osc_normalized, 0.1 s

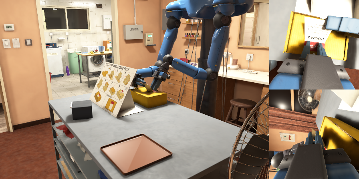R 543 -43 971, 8 99 -9, 37 -11 -92, 12. L 479 -10 933, 57 -5 -82, -8 -100 0, 28. Base. Camera 1422 1055 1316, -57 -78 -26, -80 60 -3

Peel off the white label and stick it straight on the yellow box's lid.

[0.000, 0.000, 0.000, 0.000, 0.000, 0.000, 0.74, 0.000, 0.000, 0.000, 0.000, 0.000, 0.000, 0.40, 0.000, 0.000, 0.000]
